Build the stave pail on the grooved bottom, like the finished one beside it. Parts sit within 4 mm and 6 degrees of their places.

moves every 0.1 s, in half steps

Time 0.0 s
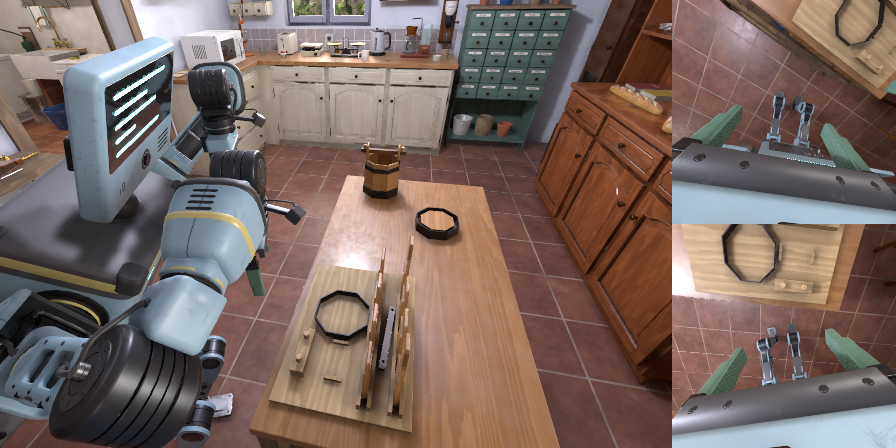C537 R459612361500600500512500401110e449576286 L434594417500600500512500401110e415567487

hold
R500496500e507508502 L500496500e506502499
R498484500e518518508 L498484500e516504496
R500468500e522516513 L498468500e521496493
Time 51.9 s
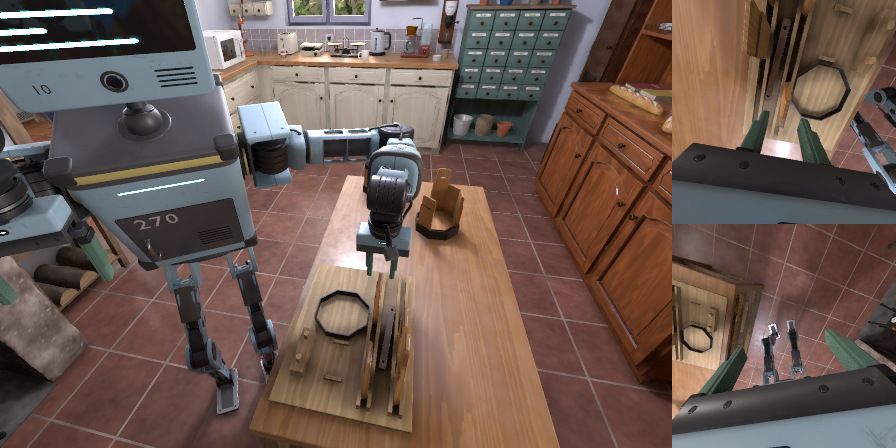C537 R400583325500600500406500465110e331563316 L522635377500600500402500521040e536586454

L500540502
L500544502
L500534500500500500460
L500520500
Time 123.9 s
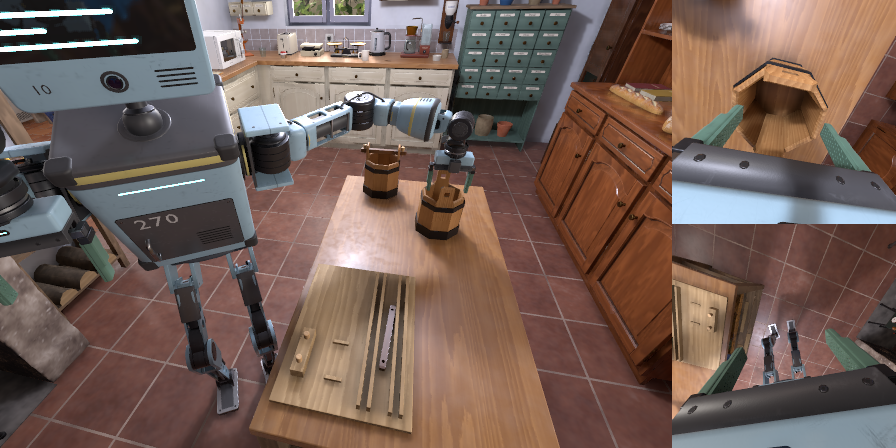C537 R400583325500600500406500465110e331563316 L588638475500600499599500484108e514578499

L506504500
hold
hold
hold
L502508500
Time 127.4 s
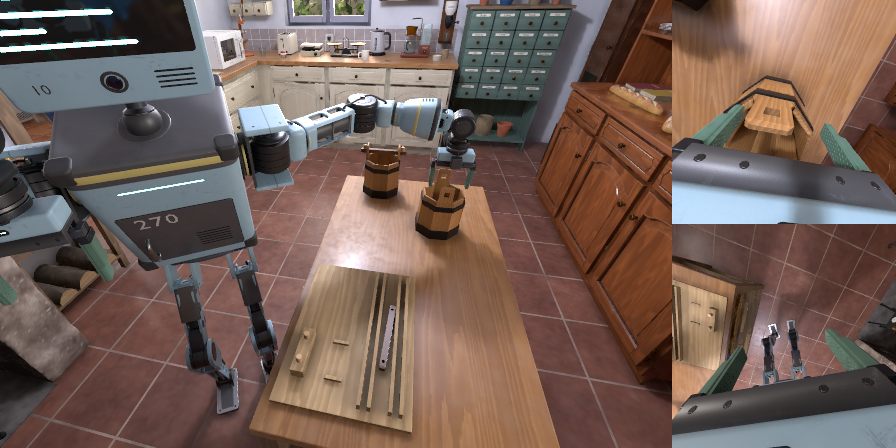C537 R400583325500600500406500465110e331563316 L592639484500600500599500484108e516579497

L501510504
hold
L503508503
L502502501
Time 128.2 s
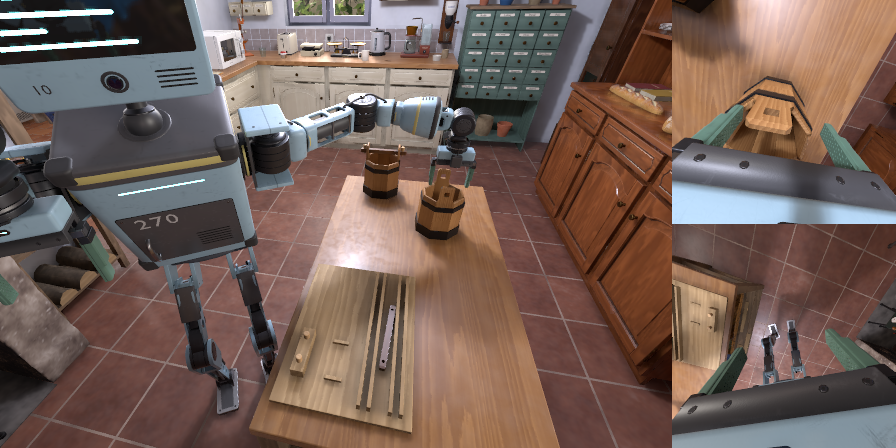C537 R400583325500600500406500465110e331563316 L592638485500600500599500484108e515579497

hold
hold
hold
hold
L493492506
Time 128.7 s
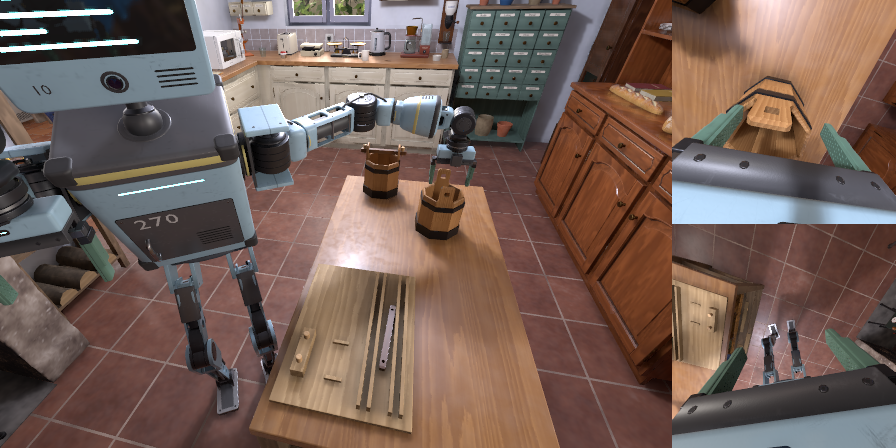C537 R400583325500600500406500465110e331563316 L592637484500600500599500484108e515579497

L488484511502500500462
L485484516
L487490516500500500460
L491494513500500500471
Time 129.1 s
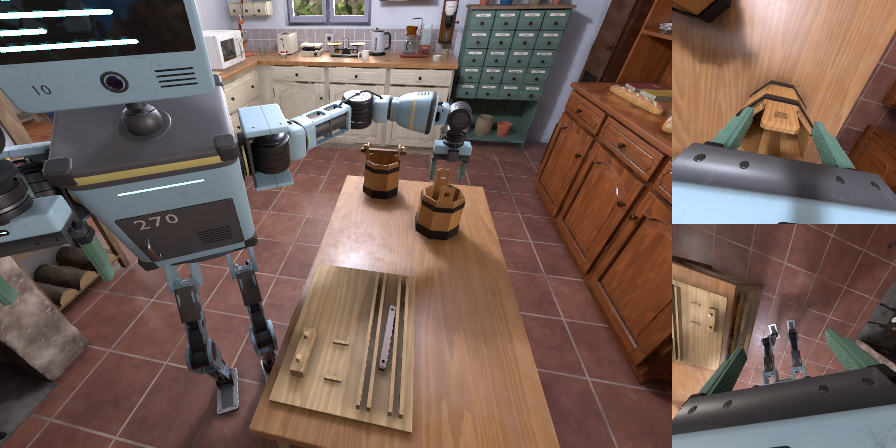C537 R400583325500600500406500465110e331563316 L589634488500600501599500484074e512577500

L494498510
hold
hold
L500500500500500500460
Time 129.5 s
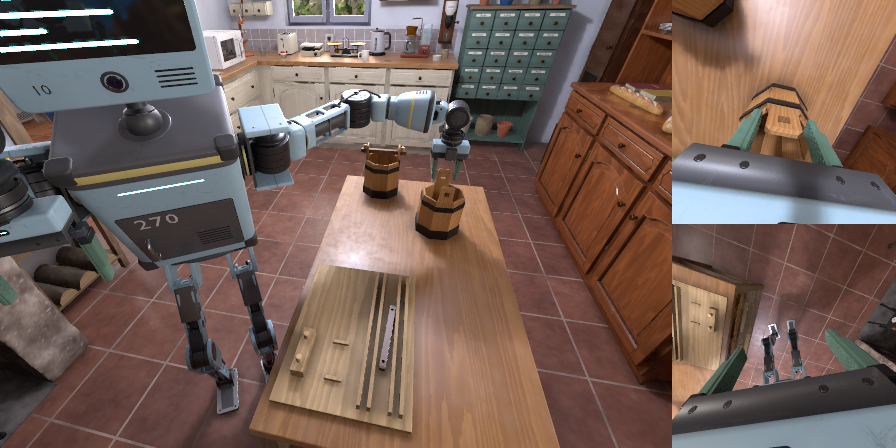C537 R400583325500600500406500465110e331563316 L588634489500600501599500484060e512577501

L500500500500500500460
L500500500500500500460
L502500500500500500490
L500500500500500500490
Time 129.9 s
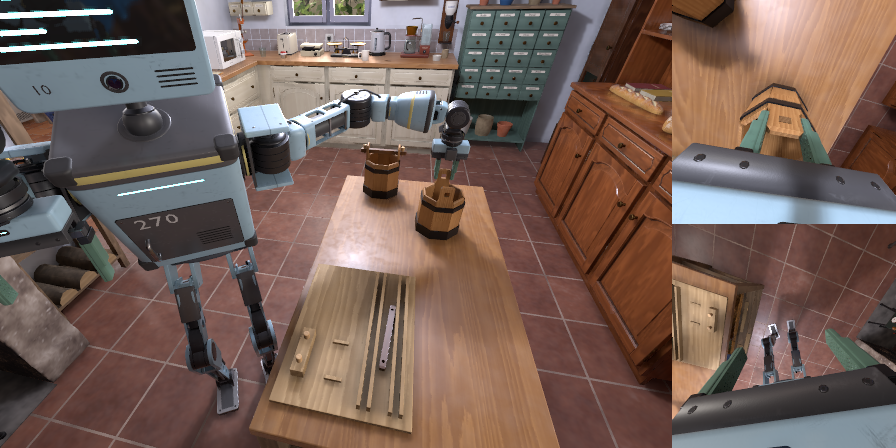C537 R400583325500600500406500465110e331563316 L588634489500600501599500484042e512577501

L500500500500500500490
L500502502
L501504504498500500500
L501506504
L501508504498500500500
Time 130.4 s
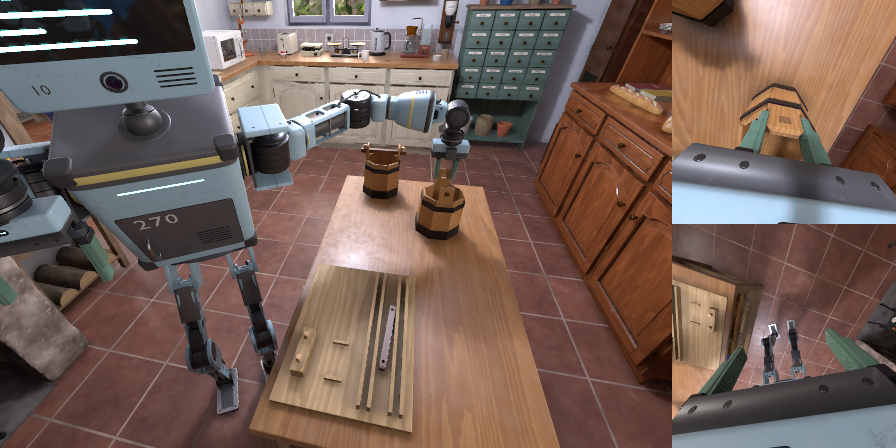C537 R400583325500600500406500465110e331563316 L588634489500600500599500484041e512577501

L501508504498500500500
L503508503498500500500
hold
hold
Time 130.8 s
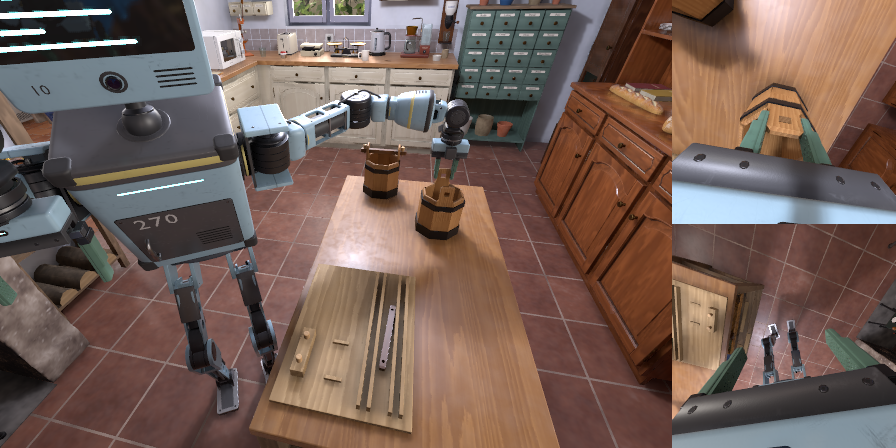C537 R400583325500600500406500465110e331563316 L588634490500600499599500484041e512578501

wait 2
L500508502
L500508502500502498500
L499506502
L499504502500500498500
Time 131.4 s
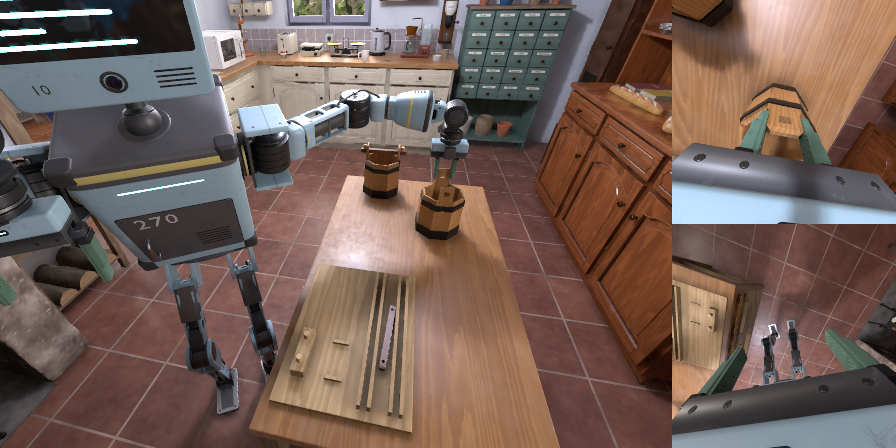C537 R400583325500600500406500465110e331563316 L588634490501600498599499483041e511578501

hold
L500502500500500500516
hold
hold
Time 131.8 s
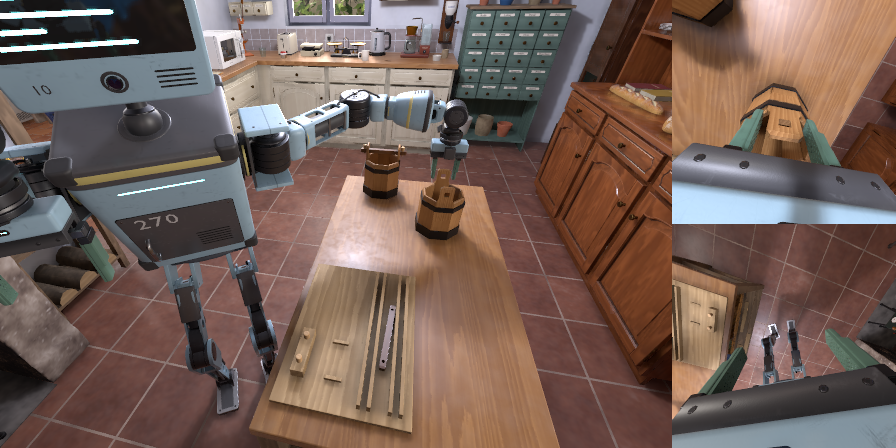C537 R400583325500600500406500465110e331563316 L588634490501600498599499484057e511577502

hold
hold
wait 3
L500478500
L500456500
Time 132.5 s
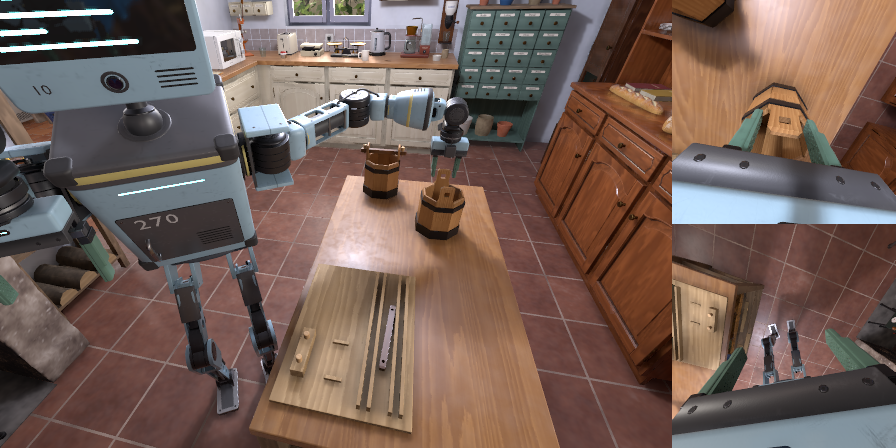C537 R400583325500600500406500465110e331563316 L588631490501600498599499484057e510577502

L499446496500502500500e500490498
L495448489500504500460
L487464464500514500460
L478482437500526500460
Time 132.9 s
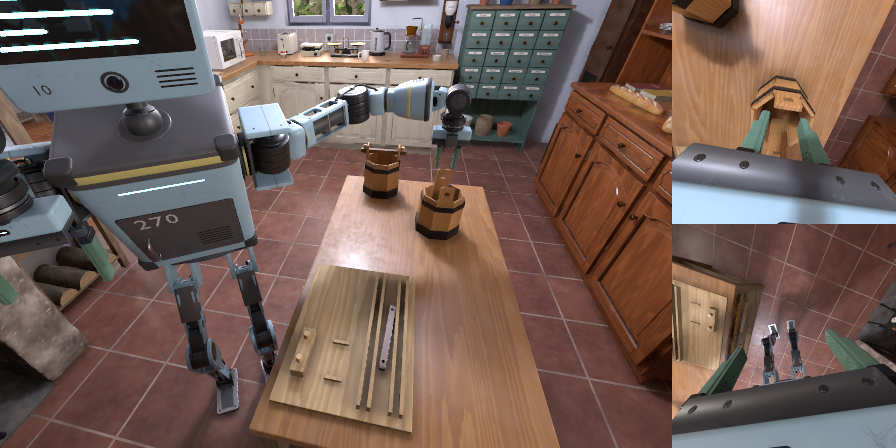C537 R400583325500600500406500465110e331563316 L586622484501600498597499476032e510574502

L470492413500536500472
L461494396500542500500
L456498389500546502500
L453506388500546502500
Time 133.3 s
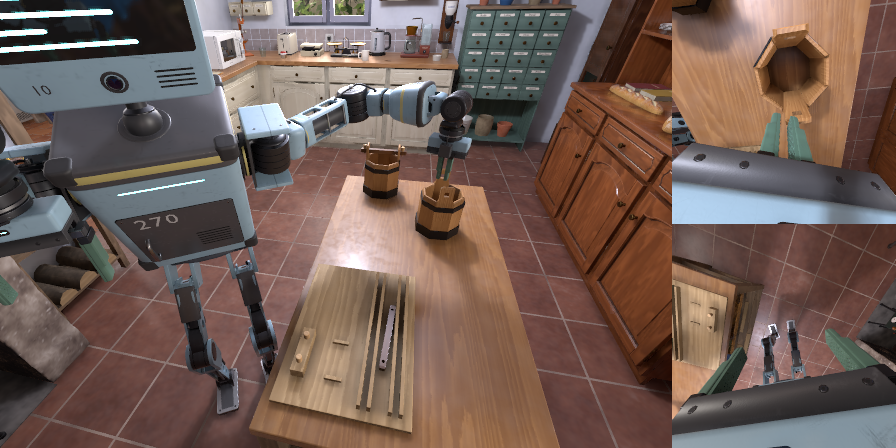C537 R400583325500600500406500465110e331563316 L577621462500600499584499446011e510574502

L454520390500544500500e519514485
L452532392500544500500
L450548401500542500500
L448566410500540502500
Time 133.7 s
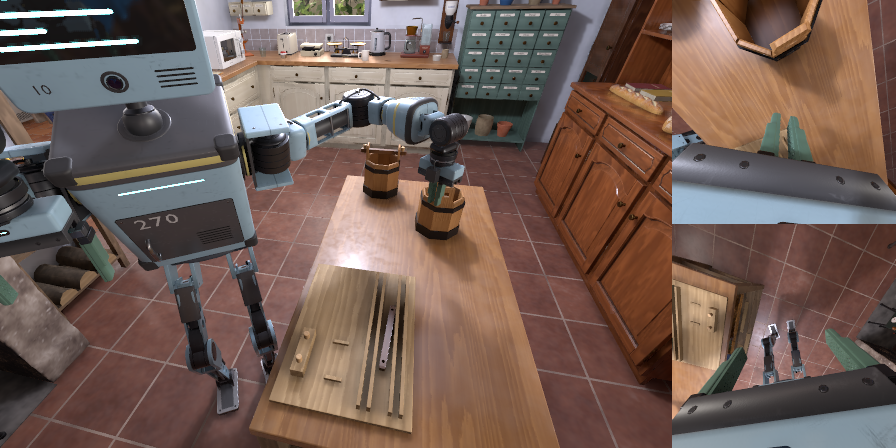C537 R400583325500600500406500465110e331563316 L566629439500600500562499421011e514576498

L448578418499538502500
L450584424498538500500
L447586431500542500500
L444582432500546500500e529516466
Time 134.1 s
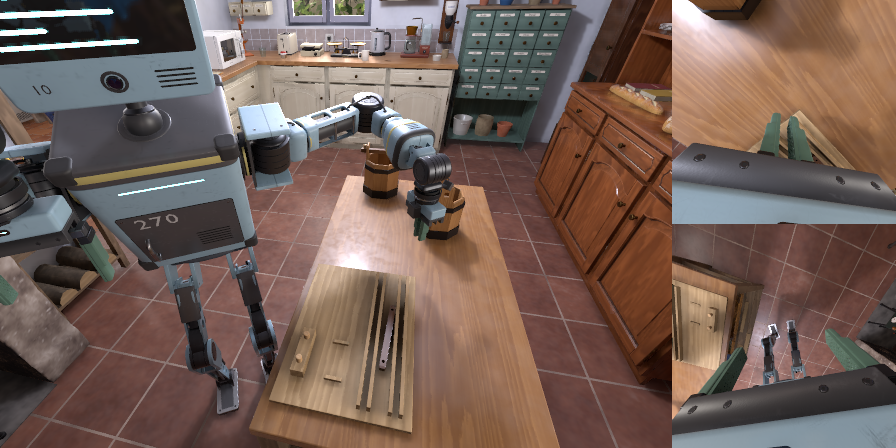C537 R400583325500600500406500465110e331563316 L554648422500600500534500406011e520577492

L443568430500552500500
L442554424500556500500
L440542418500558500500
L443534413500556500500
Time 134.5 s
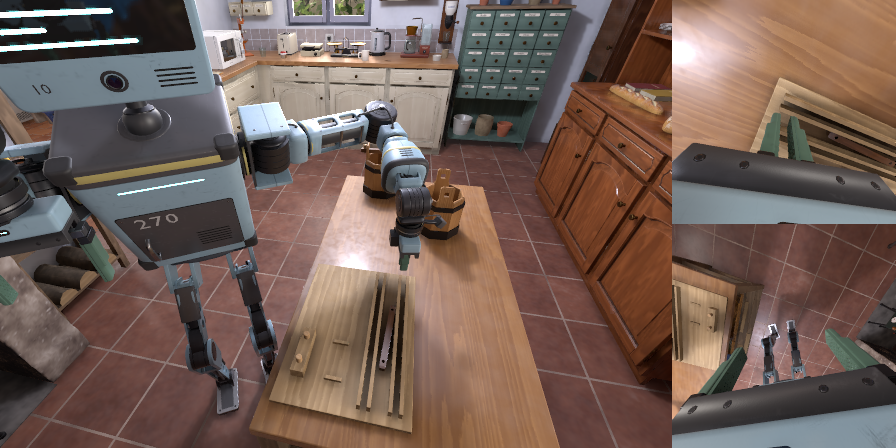C537 R400583325500600500406500465110e331563316 L541660405500600500492500400011e527581480

L451530411500544500500
L458528416500530500500
L474520438498514500500
L487512464498504500500
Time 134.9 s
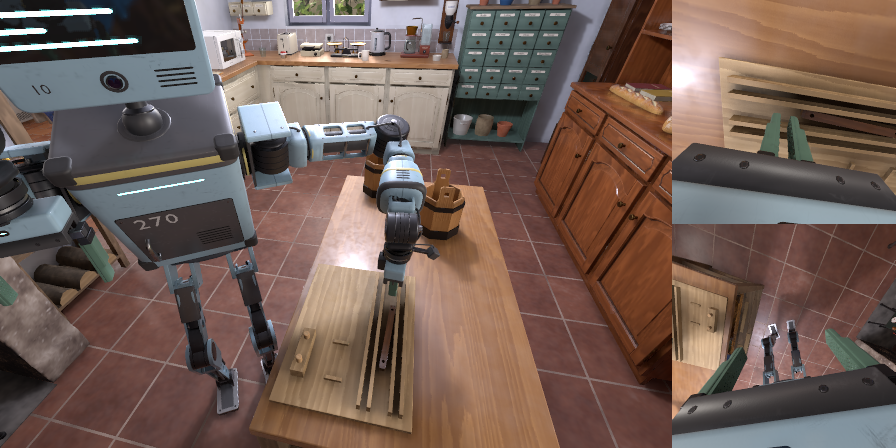C537 R400583325500600500406500465110e331563316 L533665389500600500473500404011e534586464

L494506483
L498502492
hold
L500500500
hold
